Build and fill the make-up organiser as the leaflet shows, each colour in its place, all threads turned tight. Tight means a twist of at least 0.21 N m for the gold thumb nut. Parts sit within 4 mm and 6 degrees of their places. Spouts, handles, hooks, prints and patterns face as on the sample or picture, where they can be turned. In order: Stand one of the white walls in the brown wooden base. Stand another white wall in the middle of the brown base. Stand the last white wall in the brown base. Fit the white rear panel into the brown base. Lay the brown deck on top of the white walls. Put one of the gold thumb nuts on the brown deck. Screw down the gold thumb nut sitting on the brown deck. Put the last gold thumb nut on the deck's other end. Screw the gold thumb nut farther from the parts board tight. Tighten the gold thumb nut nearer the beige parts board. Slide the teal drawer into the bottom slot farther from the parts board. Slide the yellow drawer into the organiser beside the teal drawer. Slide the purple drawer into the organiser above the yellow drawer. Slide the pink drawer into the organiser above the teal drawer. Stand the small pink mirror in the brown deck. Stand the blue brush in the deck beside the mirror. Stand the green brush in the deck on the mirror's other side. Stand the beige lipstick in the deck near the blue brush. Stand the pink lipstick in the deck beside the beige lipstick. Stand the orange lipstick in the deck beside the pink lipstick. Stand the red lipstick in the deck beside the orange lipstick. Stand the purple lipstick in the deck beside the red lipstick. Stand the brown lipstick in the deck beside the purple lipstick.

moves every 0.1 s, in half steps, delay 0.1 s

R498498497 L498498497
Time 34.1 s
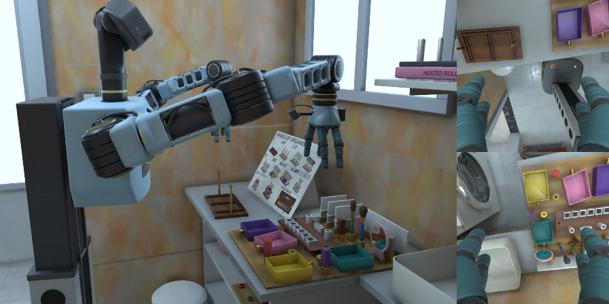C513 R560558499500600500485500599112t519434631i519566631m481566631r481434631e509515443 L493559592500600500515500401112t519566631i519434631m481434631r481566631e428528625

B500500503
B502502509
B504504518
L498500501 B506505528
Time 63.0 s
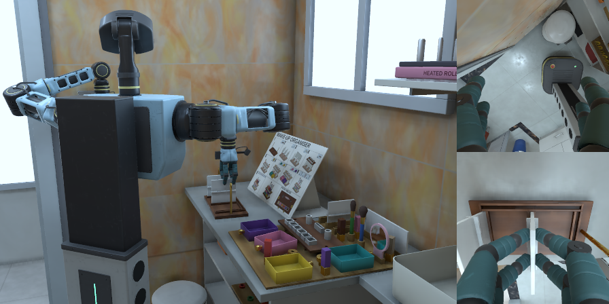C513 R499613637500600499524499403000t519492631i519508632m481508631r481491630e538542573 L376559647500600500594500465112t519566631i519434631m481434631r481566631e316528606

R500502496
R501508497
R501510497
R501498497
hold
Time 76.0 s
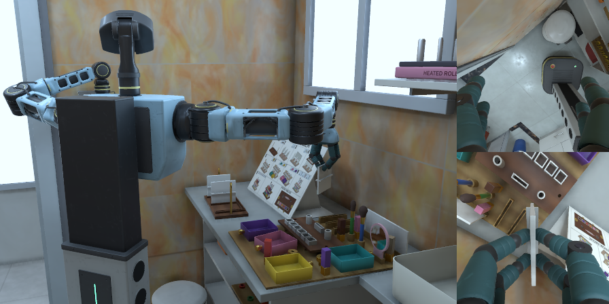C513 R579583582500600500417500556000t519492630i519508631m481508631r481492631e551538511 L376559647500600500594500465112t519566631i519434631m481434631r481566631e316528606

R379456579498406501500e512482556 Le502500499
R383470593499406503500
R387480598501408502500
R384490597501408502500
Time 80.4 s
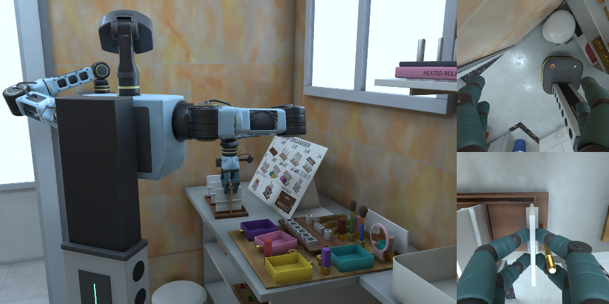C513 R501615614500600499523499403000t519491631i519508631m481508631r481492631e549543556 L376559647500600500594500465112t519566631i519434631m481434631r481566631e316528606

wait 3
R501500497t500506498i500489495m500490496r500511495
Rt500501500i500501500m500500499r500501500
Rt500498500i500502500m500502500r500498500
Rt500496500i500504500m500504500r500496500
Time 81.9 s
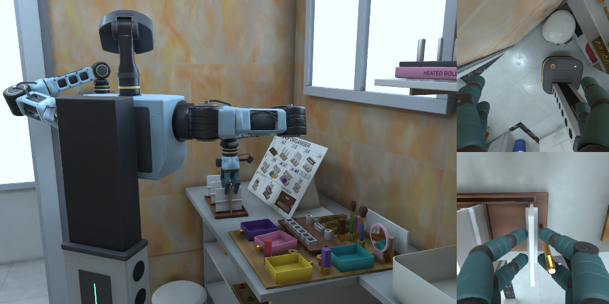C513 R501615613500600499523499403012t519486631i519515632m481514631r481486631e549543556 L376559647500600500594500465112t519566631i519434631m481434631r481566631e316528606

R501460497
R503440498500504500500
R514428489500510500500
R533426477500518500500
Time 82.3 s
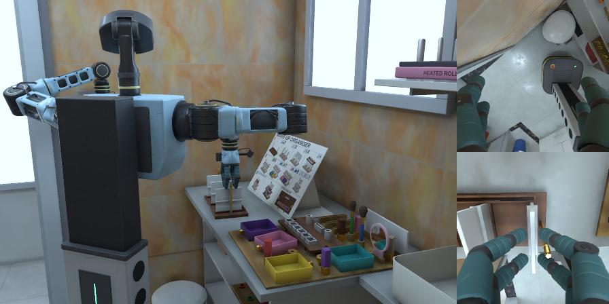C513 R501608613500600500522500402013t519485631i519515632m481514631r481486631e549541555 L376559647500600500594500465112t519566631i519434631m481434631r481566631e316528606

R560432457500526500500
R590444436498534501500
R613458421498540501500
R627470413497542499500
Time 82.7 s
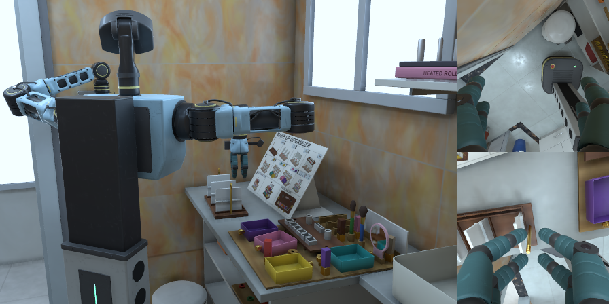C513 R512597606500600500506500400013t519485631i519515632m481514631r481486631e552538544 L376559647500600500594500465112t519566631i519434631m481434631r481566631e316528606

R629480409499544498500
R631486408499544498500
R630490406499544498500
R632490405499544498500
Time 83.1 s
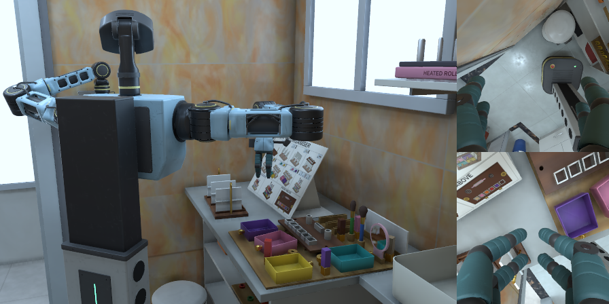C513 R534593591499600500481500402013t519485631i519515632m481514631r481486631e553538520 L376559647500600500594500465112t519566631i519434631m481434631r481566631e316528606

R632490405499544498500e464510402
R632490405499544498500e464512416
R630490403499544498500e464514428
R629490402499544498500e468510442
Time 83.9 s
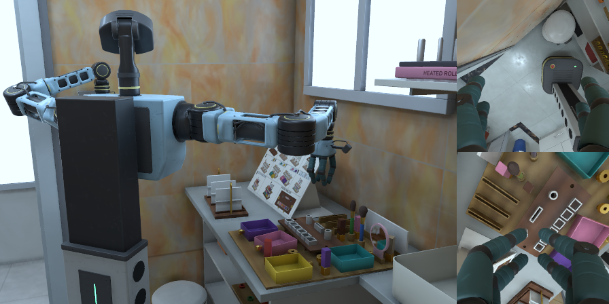C513 R577590559499600501435500424013t519485631i519515632m481514631r481486631e542541492 L376559647500600500594500465112t519566631i519434631m481434631r481566631e316528606

R629520404499546498500e502498503
R629528404499546498500e510500515
R627534405498544497500e516498525
R625542406498544497500e523498540
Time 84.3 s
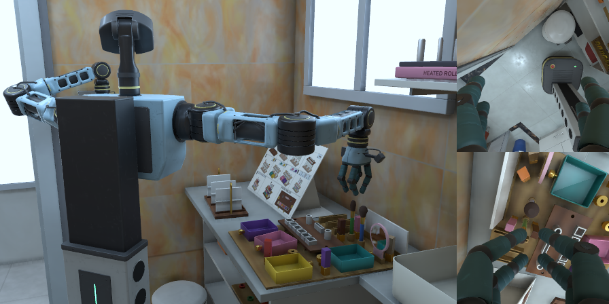C513 R599594543498600501417499444013t519485631i519515632m481514631r481486631e542541492 L376559647500600500594500465112t519566631i519434631m481434631r481566631e316528606

R615550413498542497500
R598560424498538497500
R572558442497532495500
R546548464497522495500
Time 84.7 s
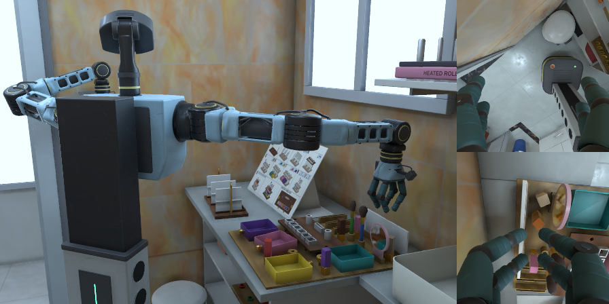C513 R618603530498600501406498465013t519485631i519515632m481514631r481486631e547541500 L377559647500600500594500465112t519566631i519434631m481434631r481566631e316528606

R523532481497514495500
R508518490
R501506494
hold
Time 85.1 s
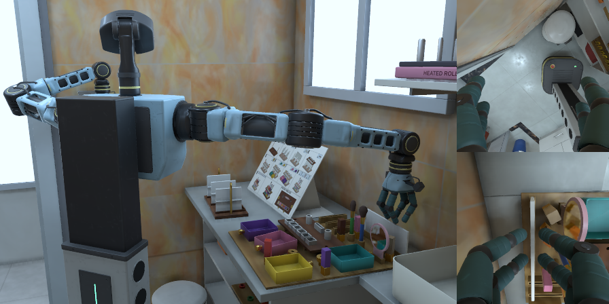C513 R622609526500600500404499473013t519485631i519515632m481514631r481486631e549541506 L377559647500600500594500465112t519566631i519434631m481434631r481566631e316528606

hold
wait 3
R496498500
hold
hold
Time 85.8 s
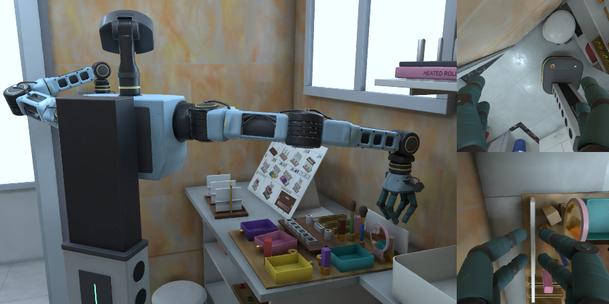C513 R622609526500600499404500473013t519485631i519515632m481514631r481486631e549541506 L377559647500600500594500465112t519566631i519434631m481434631r481566631e316528606

hold
R498508501502500499500t500498500i500502499m500503500r500497500
R497518502
R497524502t500498500i500502500
R498524501
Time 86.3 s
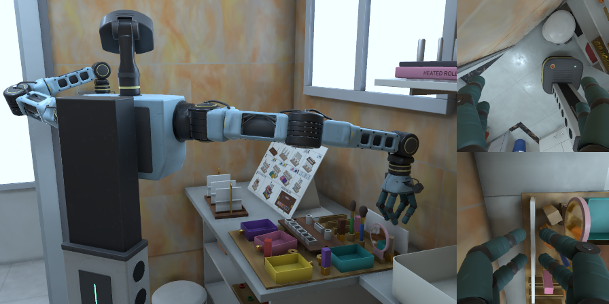C513 R622610527500600500404500473016t519484631i519516631m481516631r481484631e549541506 L377559647500600500594500465112t519566631i519434631m481434631r481566631e316528606

R499524498
R497520499
R497516499
R497510499
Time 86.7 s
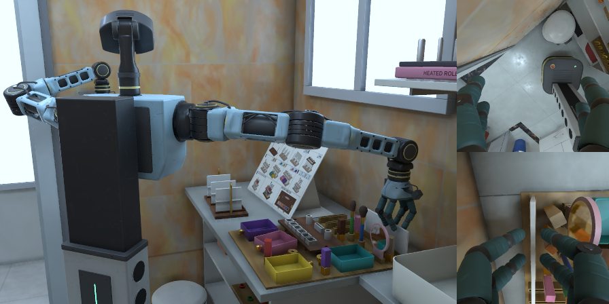C513 R622615527500600500404500473018t519483631i519517631m481517631r481483631e550542507 L377559647500600500594500465112t519566631i519434631m481434631r481566631e316528606

hold
hold
hold
Rt500505500i500494500m500495500r500505500
hold
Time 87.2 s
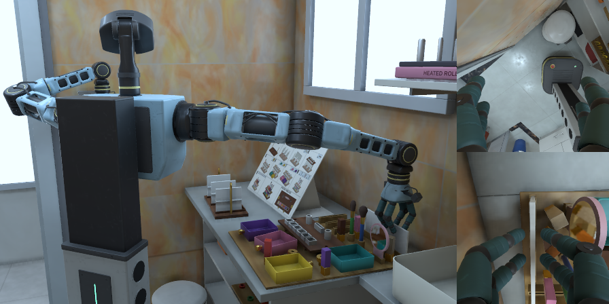C513 R622616527501600500404500473018t519483631i519517631m481517631r481483631e550542508 L377559647500600500594500465112t519566631i519434631m481434631r481566631e316528606

Rt500505500i500494500m500495500
Rt500505500i500494500m500495500r500505500
Rt500505500i500494500m500495500r500505500
Rt500505500i500494500m500495500
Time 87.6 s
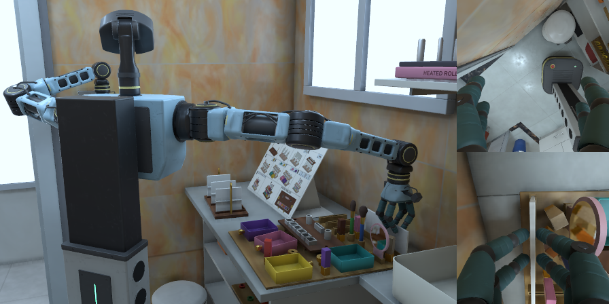C513 R622616527501600500404500473006t519489631i519511631m481511631r481488631e550542508 L377559647500600500594500465112t519566631i519434631m481434631r481566631e316528606

Rt500501500i500498499m500499500r500501500
Rt500506497i500490495m500491496r500508496
Rt500511494i500481490m500483491r500517492
Rt500515492i500476486m500478487r500522488
Ri500477487m500479488
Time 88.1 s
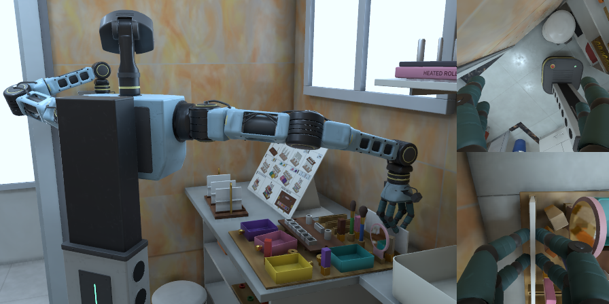C513 R622616527501600500404500473001t519491631i519508631m481508631r481491631e550542508 L377559647500600500594500465112t519566631i519434631m481434631r481566631e316528606

hold
Rr500520489
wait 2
R499484498
R497468499
R496442500
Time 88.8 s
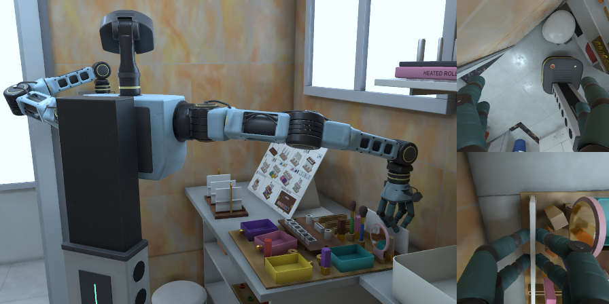C513 R622615527500600500404500473000t519492631i519508631m481508631r481492630e550542508 L377559647500600500594500465112t519566631i519434631m481434631r481566631e316528606

R491418501
R477388508503500501500
R460370511e478498455
R438360518e477502448
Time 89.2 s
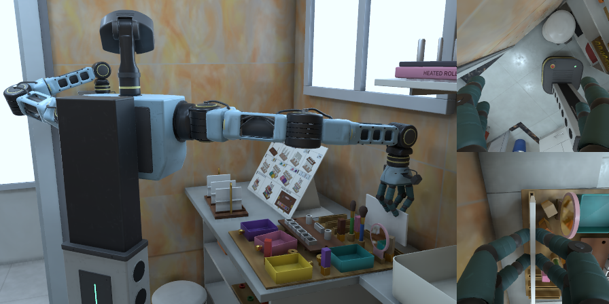C513 R620601528500600500404501473000t519492631i519508631m481508631r481492631e548540503 L377559647500600500594500465112t519566631i519434631m481434631r481566631e316528606

R423362525500496500500e476506454
R409372532498474501500
R400384540498450501500e480492465
R391408552499430503500e482478471 Le500500500
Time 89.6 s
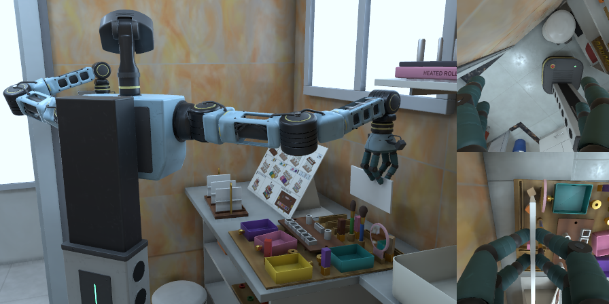C513 R608578533501600500406501466000t519492631i519508631m481508631r481492630e544541494 L377559647500600500594500465112t519566631i519434631m481434631r481566631e316528606

R388434566499420503500e484468475 Le500502500
R384472583499414503500e488464484
R386506596499410503500
R391540604500408504500
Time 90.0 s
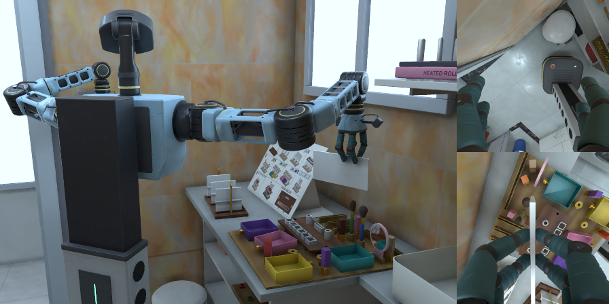C513 R590568544502600500431501428000t519492631i519508631m481508631r481492630e541537490 L376559647500600500594500465112t519566631i519434631m481434631r481566631e316528606

R400562608500408504500
R406574609502406503500
R408576613502406503500
R406572614501406502500
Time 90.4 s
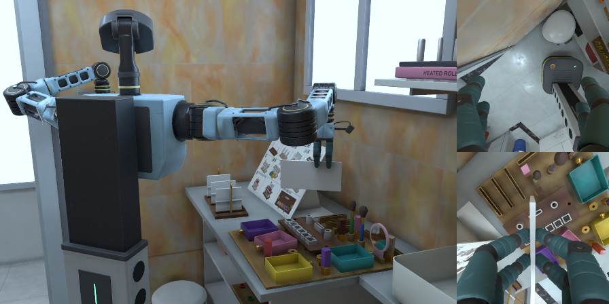C513 R574578563501600500478500402000t519492630i519508631m481508631r481492630e543535493 L376559647500600500594500465112t519566631i519434631m481434631r481566631e316528606

R404564618501406502500
R401552620501406502500
R399544621502406503500
R396534623502408503500
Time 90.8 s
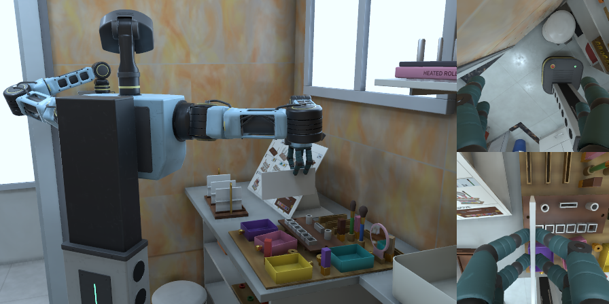C513 R558589583502600500532499405000t519492630i519508631m481508631r481492630e549537505 L376559647500600500594500465112t519566631i519434631m481434631r481566631e316528606

R396526623501408502500
R395516626501406502500e514522638
R395510626501406502500e501518644
R393506627501406502500e487516648
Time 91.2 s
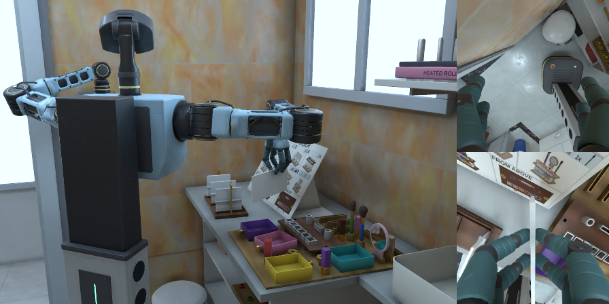C513 R542593605501600500576499435000t519492630i519508631m481508631r481492630e554541526 L376559647500600500594500465112t519566631i519434631m481434631r481566631e316528606

R392504625501406502500e474512646
R394508624501406502500
R394514621503408501500
R396526620503418501500
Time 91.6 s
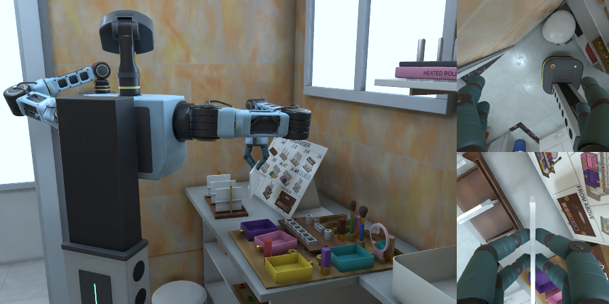C513 R525594626500600500599500484000t519492630i519508631m481508631r481492630e551543551 L376559647500600500594500465112t519566631i519434631m481434631r481566631e316528606

R401540612503430501500
R418558595502454499500
R438570570
R462566541
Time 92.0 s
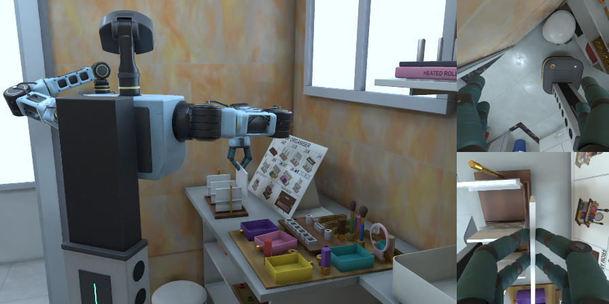C513 R509601645500600500598500521000t519492630i519508631m481508631r481492630e539546572 L376559647500600500594500465112t519566631i519434631m481434631r481566631e316528606

R480552520
R492532505
hold
hold
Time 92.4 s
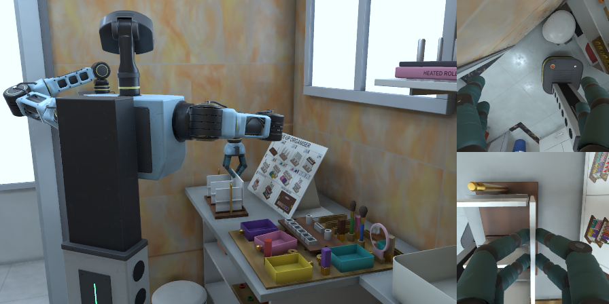C513 R506610649501600501597499523000t519492630i519508631m481508631r481492630e534550577 L376559647500600500594500465112t519566631i519434631m481434631r481566631e316528606

hold
R501500497
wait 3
R504498495
hold
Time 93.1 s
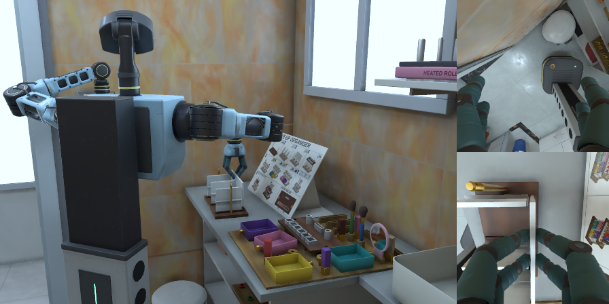C513 R506610649500600501597499523000t519492630i519508631m481508631r481492630e534550577 L376559647500600500594500465112t519566631i519434631m481434631r481566631e316528606

hold
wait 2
R501502497498500501500
R501506497497498502500
R500510496
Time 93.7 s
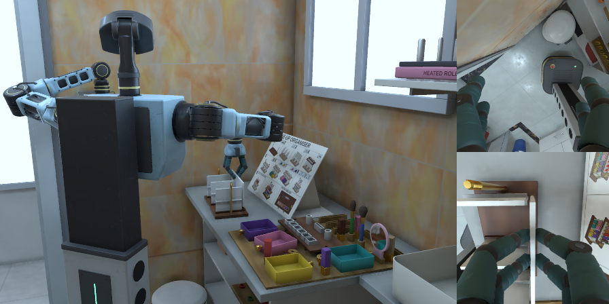C513 R506610649500600501597500523000t519492630i519508631m481508631r481492630e534550577 L376559647500600500594500465112t519566631i519434631m481434631r481566631e316528606

R501512497
R501512497
R501512497499500498500
R501512497
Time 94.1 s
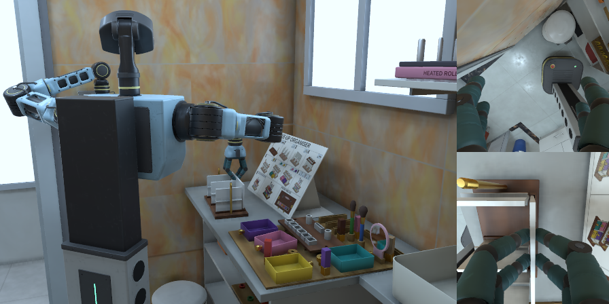C513 R506613649499600499597501524000t519492630i519508631m481508631r481492630e534551577 L376559647500600500594500465112t519566631i519434631m481434631r481566631e316528606

R501498497500500500500
hold
hold
hold
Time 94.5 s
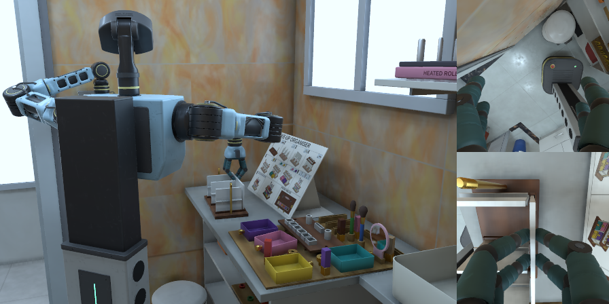C513 R506613649500600499597500524000t519492630i519508631m481508631r481492630e533551578 L376559647500600500594500465112t519566631i519434631m481434631r481566631e316528606

hold
hold
hold
R500496496499500498500
R498492494
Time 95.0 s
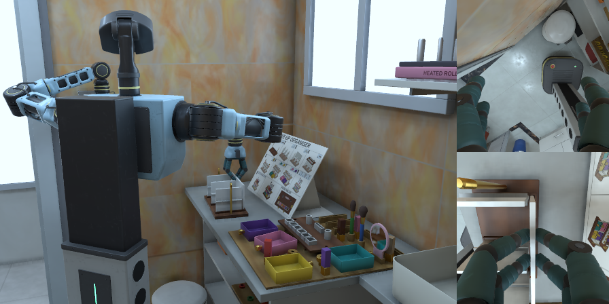C513 R506613649500600499597501523000t519492630i519508631m481508631r481492630e534551578 L376559647500600500594500465112t519566631i519434631m481434631r481566631e316528606

R498496494
R500502496502500499500
R501508497
R501512497
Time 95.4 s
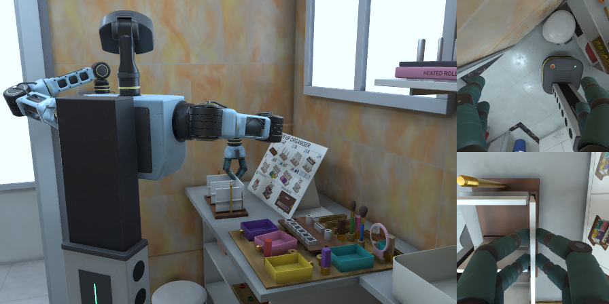C513 R506613648500600499597500524000t519492630i519508631m481508631r481492630e534551577 L376559647500600500594500465112t519566631i519434631m481434631r481566631e316528606

R501498497
hold
hold
hold
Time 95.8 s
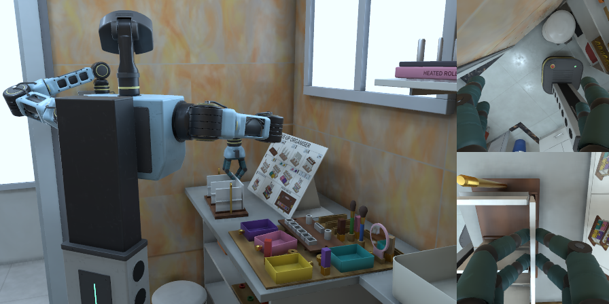C513 R506613648501600500597499524000t519492630i519508631m481508631r481492630e534551577 L376559647500600500594500465112t519566631i519434631m481434631r481566631e316528606

Rt500513494r500521488
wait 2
R502496499
R502494503
R500494504498500501500
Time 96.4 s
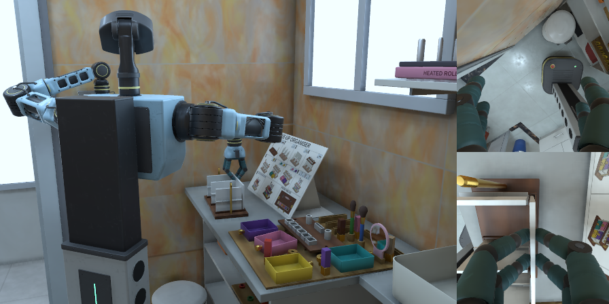C513 R506613649501600500597499523000t519492630i519508631m481508631r481492630e534551577 L376559647500600500594500465112t519566631i519434631m481434631r481566631e316528606

R501500502
R500506500
R501510497
R501512497
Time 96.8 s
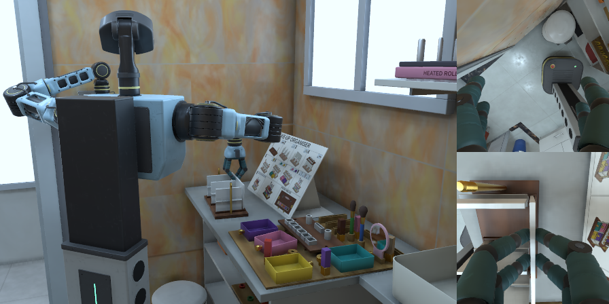C513 R506613649500600499597500524000t519492630i519508631m481508631r481492630e533551578 L376559647500600500594500465112t519566631i519434631m481434631r481566631e316528606

R501498497
hold
hold
hold
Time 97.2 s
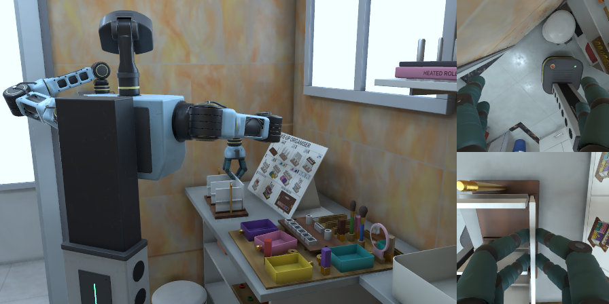C513 R506613649500600499597500524000t519492630i519508631m481508631r481492630e533551578 L376559647500600500594500465112t519566631i519434631m481434631r481566631e316528606

R501498497
hold
R501496497502502499500
R502494496502502496500
R504494495
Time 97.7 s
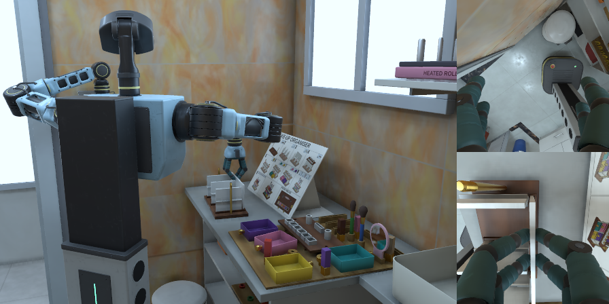C513 R506613649500600499597500523000t519492630i519508631m481508631r481492630e533551578 L376559647500600500594500465112t519566631i519434631m481434631r481566631e316528606

R502500496
R501506497499500498500
R501510497
R501512497
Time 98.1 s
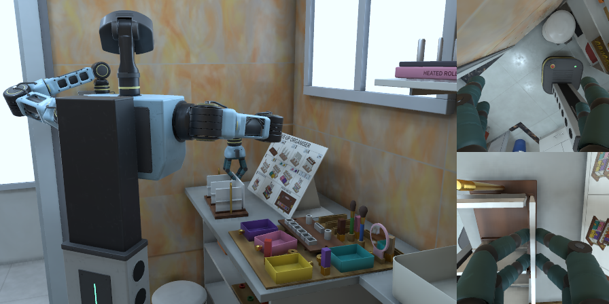C513 R506613649502600500597498523000t519492630i519508631m481508631r481492630e533551578 L376559647500600500594500465112t519566631i519434631m481434631r481566631e316528606

R501498497
hold
hold
hold
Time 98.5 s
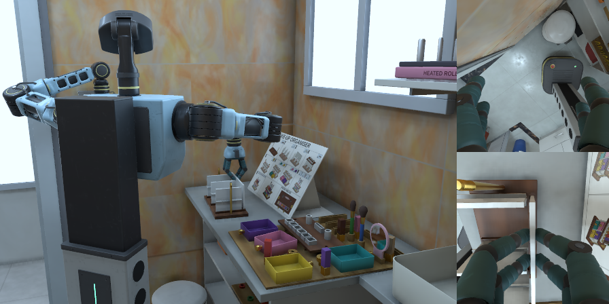C513 R506613649502600500597498523000t519492630i519508631m481508631r481492630e533551578 L376559647500600500594500465112t519566631i519434631m481434631r481566631e316528606

hold
hold
R500498496
R500494496
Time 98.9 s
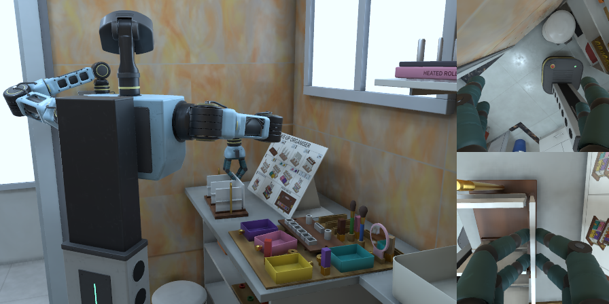C513 R506613649502600500597498523000t519492630i519508631m481508631r481492630e533551578 L376559647500600500594500465112t519566631i519434631m481434631r481566631e316528606

R498494494
R500498496
R500506496
R501510497
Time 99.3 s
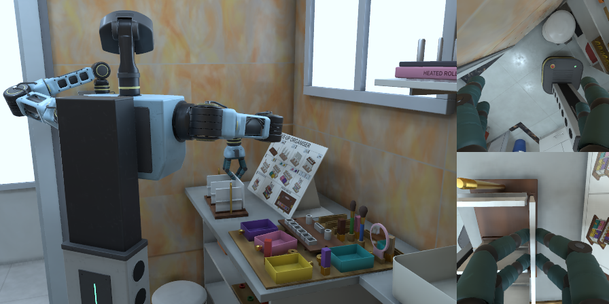C513 R506613649502600500597498523000t519492630i519508631m481508631r481492630e533551578 L376559647500600500594500465112t519566631i519434631m481434631r481566631e316528606

R501512497
R501512497
R501510497
hold
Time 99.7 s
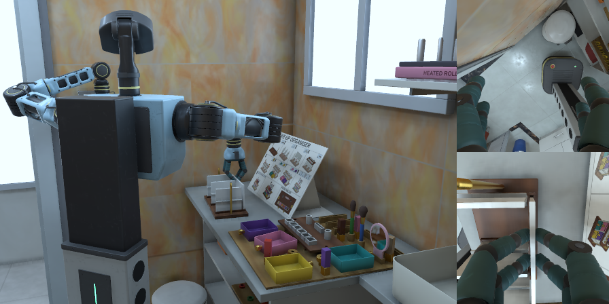C513 R506614649502600499597498523000t519492631i519508631m481508630r481492630e533552578 L376559647500600500594500465112t519566631i519434631m481434631r481566631e316528606

R501498497
hold
hold
hold
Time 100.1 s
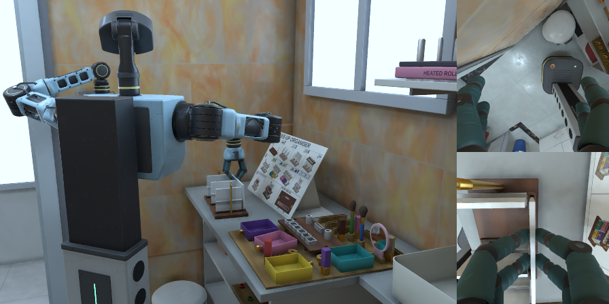C513 R506614649502600499597498523000t519492631i519508631m481508630r481492630e533552578 L376559647500600500594500465112t519566631i519434631m481434631r481566631e316528606

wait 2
R502498499
R502496499
R501494502
R500494504503500501500
